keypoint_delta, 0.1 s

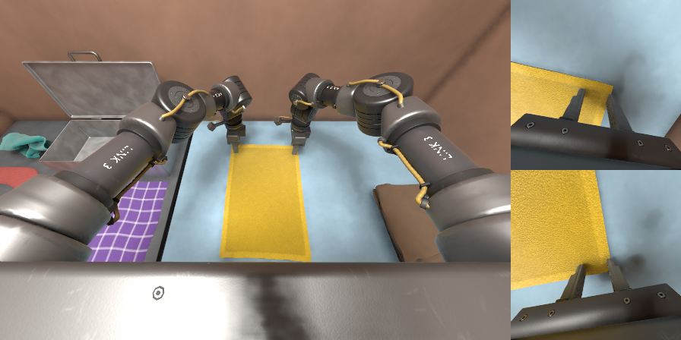R 170 629 522, 0 100 -1, 3 1 100, 40. L -84 628 530, 0 100 0, 3 0 100, 40. Base. Head 0 57. Camera 1503, 0 84 54, 100 0 0

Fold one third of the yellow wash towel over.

R499507498500501500500500500 L499508498 B500500500
